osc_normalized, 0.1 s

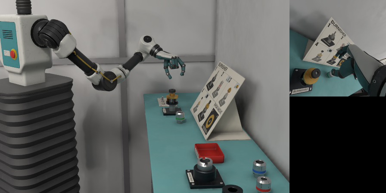R 536 -441 209, -7 -37 -93, 34 -88 32, 48, tips 15 15 124, 23 78 125, 6 78 125, -10 40 66, -22 39 60. Base. Camera -884 -1444 578, 73 63 -27, 65 -76 -2

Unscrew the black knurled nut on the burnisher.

[0.024, 0.059, -0.056, 0.145, -0.039, -0.071, 0.00, 0.000, 0.000, 0.000, 0.000, 0.000, 0.000, 0.000, 0.000, 0.000, 0.000, 0.000, 0.000, 0.000, 0.000, 0.000, 0.000, 0.000, 0.000]
